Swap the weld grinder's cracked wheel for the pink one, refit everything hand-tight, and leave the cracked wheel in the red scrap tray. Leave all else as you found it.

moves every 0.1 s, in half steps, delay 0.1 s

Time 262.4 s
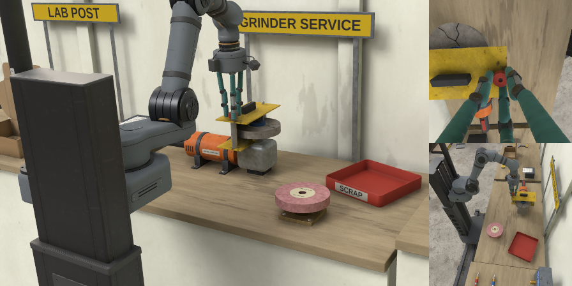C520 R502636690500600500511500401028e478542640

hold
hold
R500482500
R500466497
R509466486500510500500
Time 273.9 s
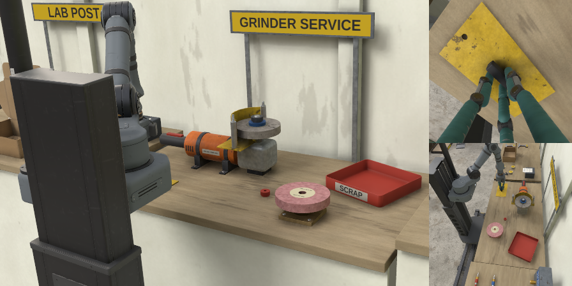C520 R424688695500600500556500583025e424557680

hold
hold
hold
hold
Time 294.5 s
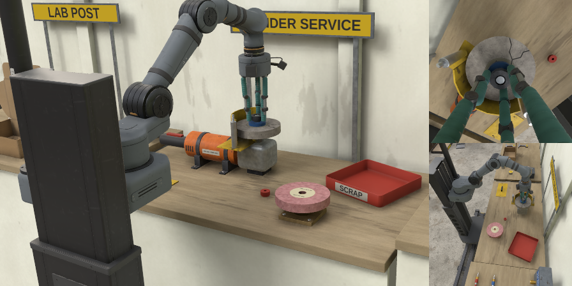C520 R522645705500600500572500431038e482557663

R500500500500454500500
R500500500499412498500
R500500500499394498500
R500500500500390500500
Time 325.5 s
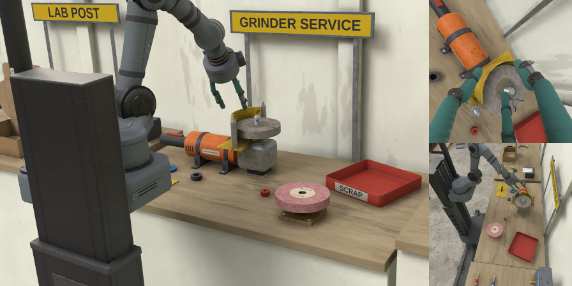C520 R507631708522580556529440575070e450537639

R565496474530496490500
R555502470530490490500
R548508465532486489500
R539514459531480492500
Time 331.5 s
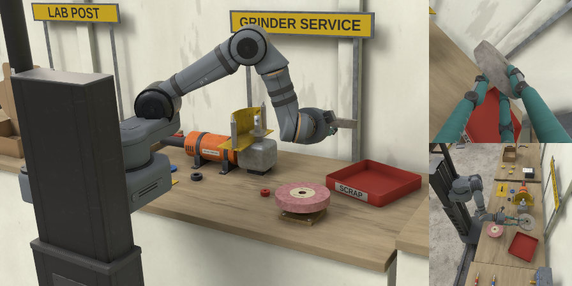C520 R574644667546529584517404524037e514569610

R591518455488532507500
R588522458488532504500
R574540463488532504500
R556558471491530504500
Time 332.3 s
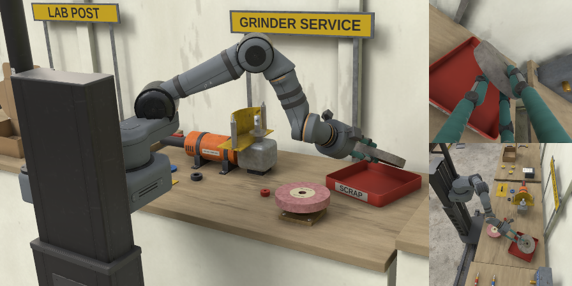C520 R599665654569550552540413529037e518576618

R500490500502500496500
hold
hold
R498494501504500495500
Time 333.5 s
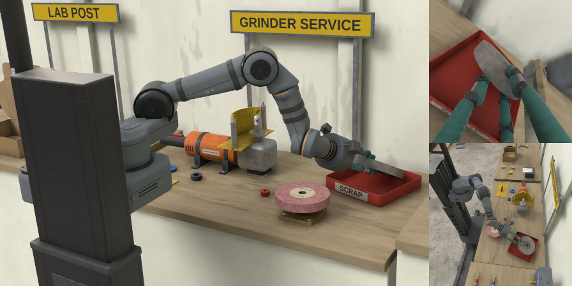C520 R599674656569548553538412530037e520585618

R499508498
R499504498
hold
hold
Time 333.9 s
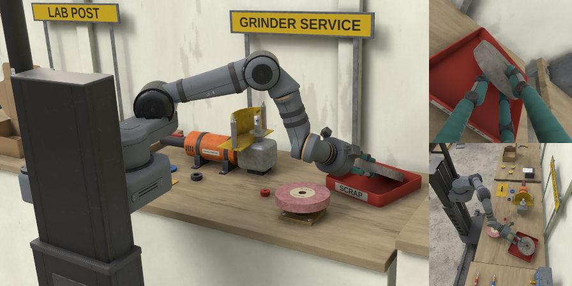C520 R599676656570548554538412529037e521587618

hold
R497500500500500503540
R497500500500500503540
R497500500500500500540
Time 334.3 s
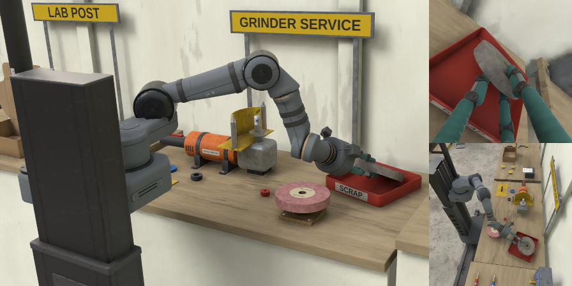C520 R599676656569549553539413530040e521587618

R500498500502500499540
R498500501500498500538
hold
hold
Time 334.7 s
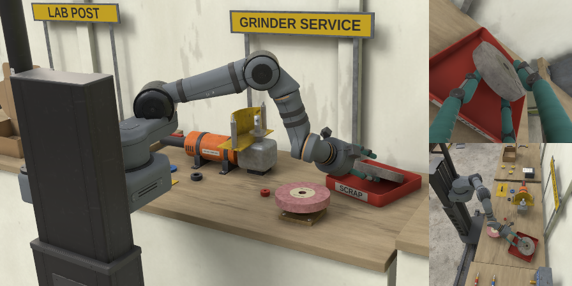C520 R599676656569548554538413530067e521587618

hold
hold
hold
R500498500
R504502502493500508500
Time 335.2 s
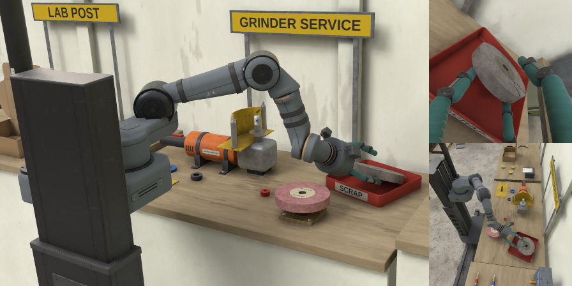C520 R599676656569549554538413530088e521587618

R508508507487500517500
R508514507482500523500
R504520505478500528500
R502522503478500528500
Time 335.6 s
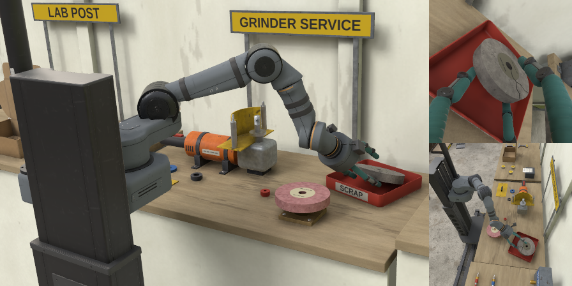C520 R600679657561563548550422539088e523583620

R500522500479500525500
R497522500481500524500
R498518497484500522500
R494510492488500514500
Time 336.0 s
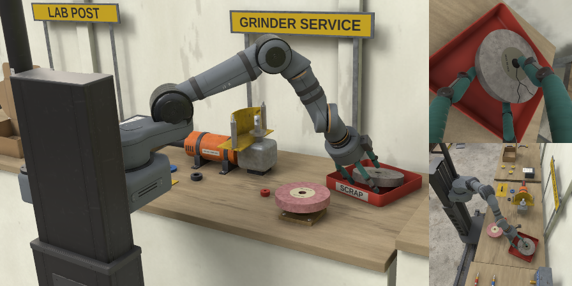C520 R599685657547581536564441549088e528579624

R489502488493500508500
hold
R496500498498498501500
hold
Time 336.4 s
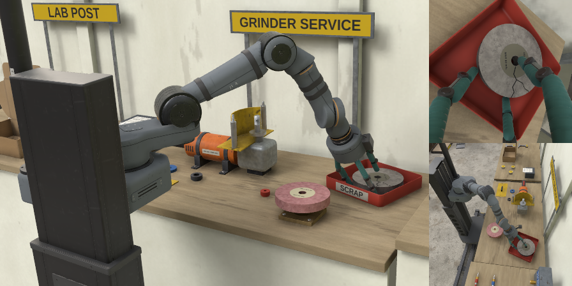C520 R598685655542584533567446551088e531577622

hold
R497470500500500500488
R493438498502498499500
R491412494507494492500
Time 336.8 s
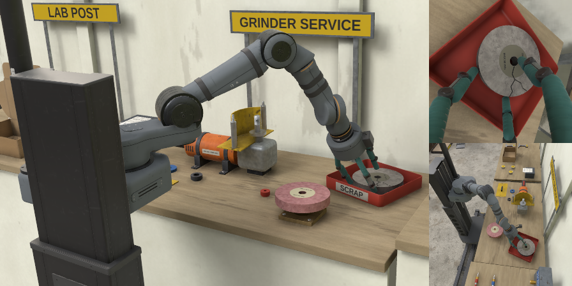C520 R598681655542585533567447552086e531575621

R488404491511488487500
R476410478515482484500
R462424461520478483500
R448454439521478485500
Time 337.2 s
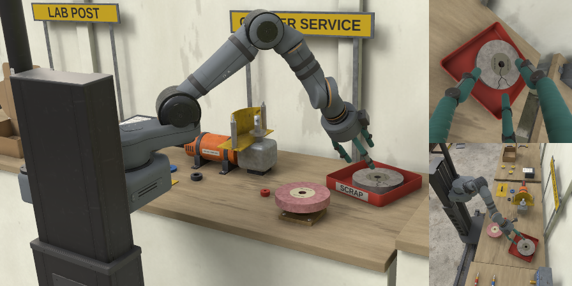C520 R594662652546577544556436553076e523561615

R437482427521478487500
R433496422522480489500
R432500421522480489500
R432500421522478489500
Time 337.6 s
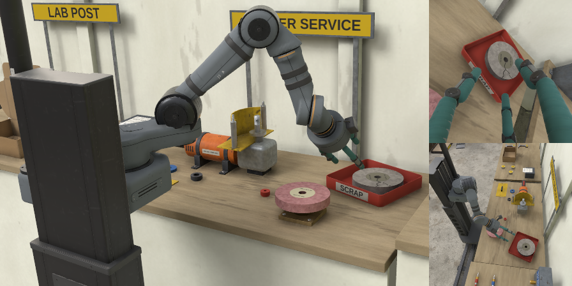C520 R580657637546564562541423549076e520557598

R429500420522478489500
R429500420523480491500
R428500422523480491500
R429500420522478489500
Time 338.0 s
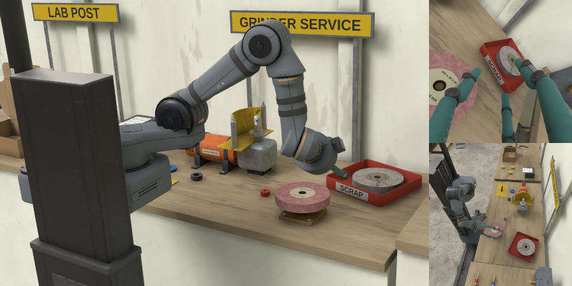C520 R565657620541549577527413541076e522562573

R429500420522478489500
R428502419522478489500
R428504419522480489500
R433518425523480488500
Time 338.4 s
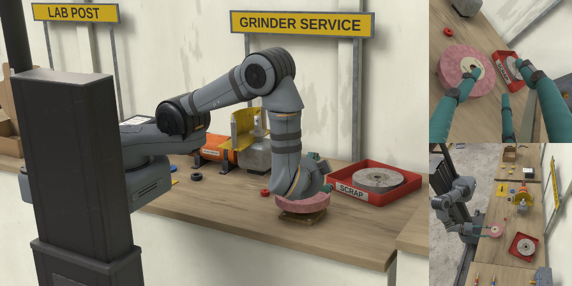C520 R552657605533535588515406532076e520572547

R438538436526482488500
R460568462525488489500
R482586486522494493500
R495584504518496494500
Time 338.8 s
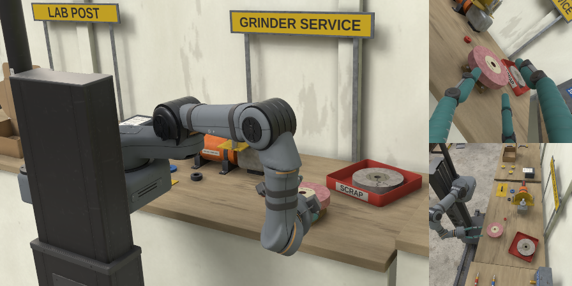C520 R540667592524514596503401513076e517594526

R500566507512500496500
R502536506
hold
hold
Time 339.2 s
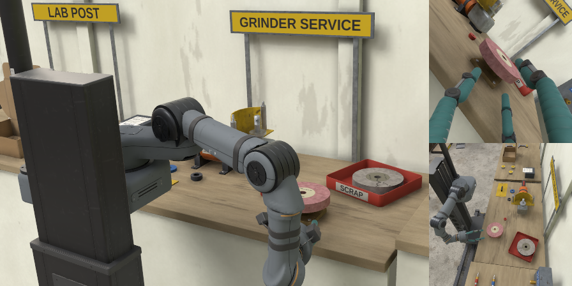C520 R539678593523504597501400504076e518616525

hold
R504506522500500500492
R508510544
R509508553
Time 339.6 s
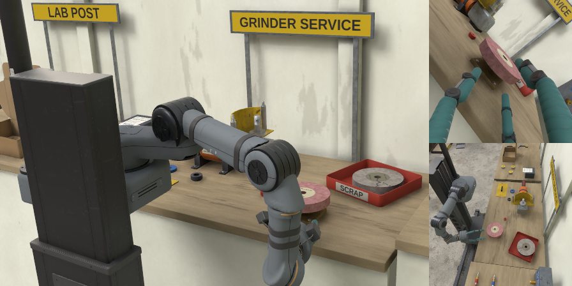C520 R540679594524505597501400505076e519616526

R510502547
R511500542
R511500539
R506500525
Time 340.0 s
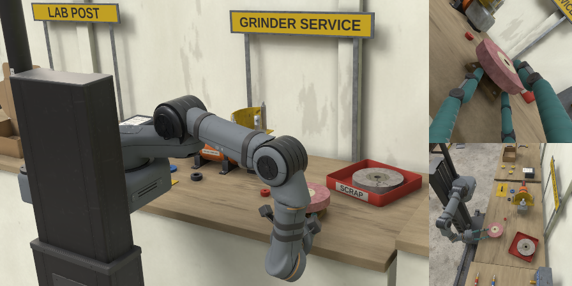C520 R542680606524505597501400505068e524617534

hold
hold
hold
hold
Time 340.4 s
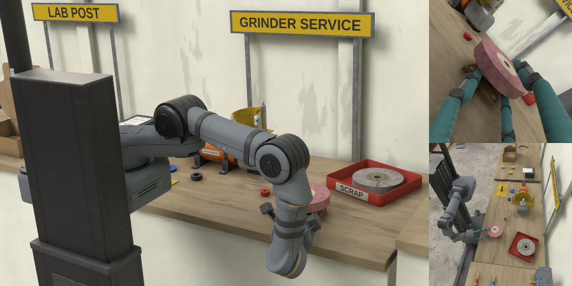C520 R543680608524505597501400505068e525617536

R500500500500500500460
R500500500500500500460
R500500500500500500460
R500500500500500500460
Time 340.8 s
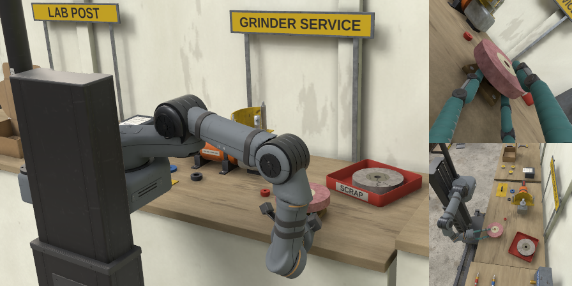C520 R543680608524505597501400505062e525617536

R500500500500500500460
R500500500500500500460
R500500503500500500460
R498500501
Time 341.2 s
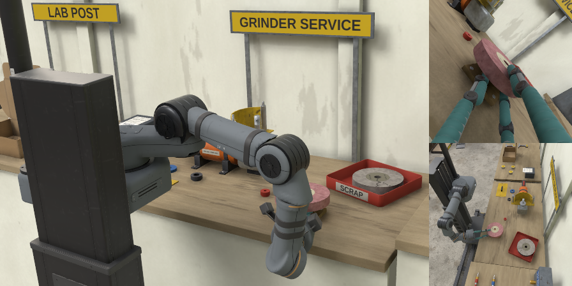C520 R543680608524505597501400505039e525617536

hold
hold
R500496500500498500500
R500484500506498498500
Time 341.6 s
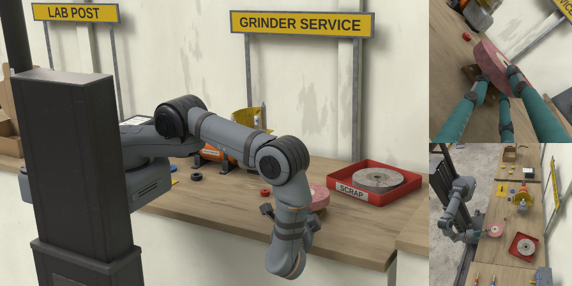C520 R543679608524504597501400504038e525617536

R500470500510498497500
R500456500513500498500
R498440501
R498426501
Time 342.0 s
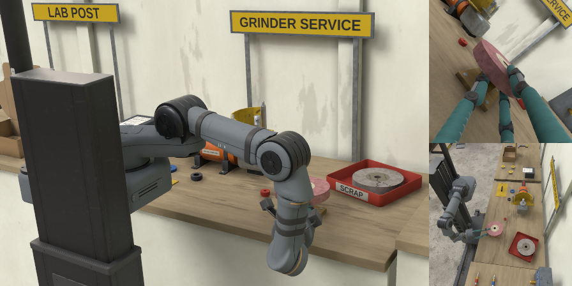C520 R543674608523500597500400500037e525615536

R498412504
R495400511506498498500
R495402534506492498500
R493418565506486498500
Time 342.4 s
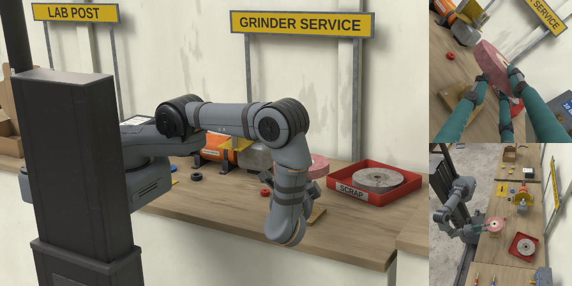C520 R543658609524501597500400501037e525597537

R492440590509482498500
R493458602507480500500
R490472604506478498500
R490476604506480498500e539492598
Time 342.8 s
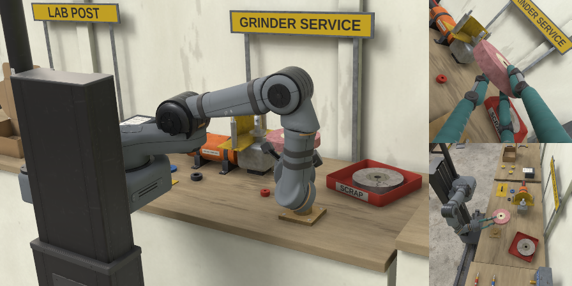C520 R541644629509501600500400501037e530585554

R488478605506480501500
R490478604506480501500
R490480604504480499500
R486480607504482499500
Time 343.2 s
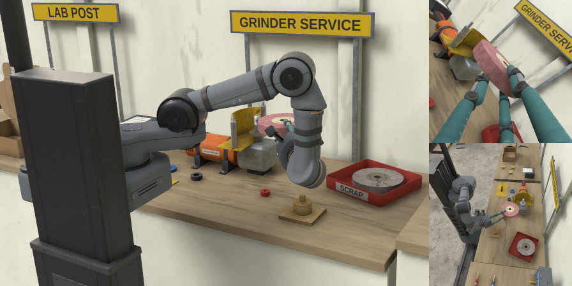C520 R539640652493500600500400500037e537582577

R480482604504484499500
R471486603506488501500
R463494599506492501500
R454502593506494501500
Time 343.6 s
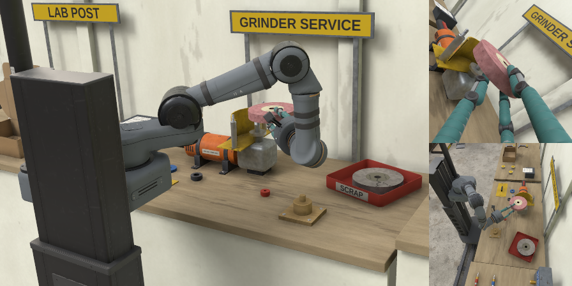C520 R534638675482500598500400500037e537579600

R451504583
R457504566
R472502543
R489498515
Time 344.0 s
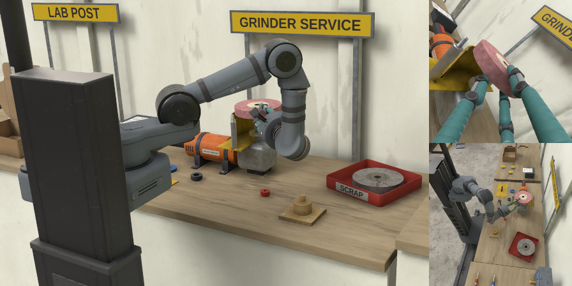C520 R524640692480500598500400500037e534580617

hold
hold
R500496497506500501500
hold
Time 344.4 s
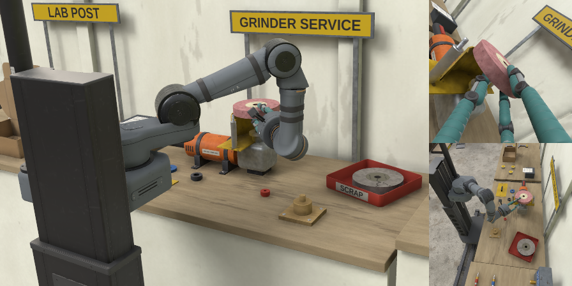C520 R524640693480500598500400500037e533581619

R500502497507500502500
R502508493508500501500
R502510496
R502510499
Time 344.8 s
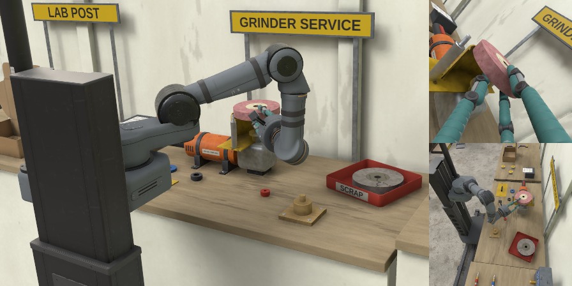C520 R524642693480497598500400497037e534584619

R498512501504500502500
R497514500
R499520498
R500520497
